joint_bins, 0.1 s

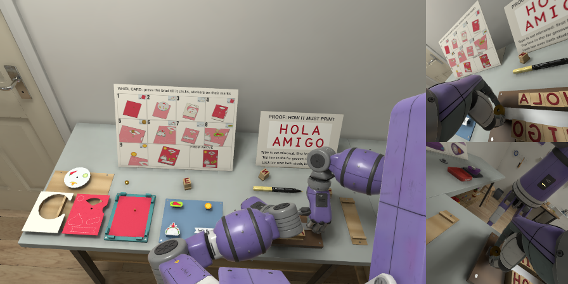R joints 100 18 -101 70 112 -96 -131, 433 -79 41, 0 0 -100, -100 -2 0, 10, tips 15 30 124, 15 65 125, 6 44 72, -10 40 64. L joints 59 31 -64 120 9 -112 95, 432 113 42, 1 0 -100, -83 -56 0, 10, tips 15 -28 124, 17 -62 125, 6 -43 69, -10 -41 61. Torso joints 457. Base. Camera -17 260 894, 67 -1 -74, 4 -100 5

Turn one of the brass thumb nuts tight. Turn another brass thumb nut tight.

125 137 133 133 134 141 153 0 128 129 128 128 128 128 128 128 127 128 128 127 132 142 122 135 135 154 108 0 128 128 128 128 128 128 128 128 127 128 128 127 128 128 128 128
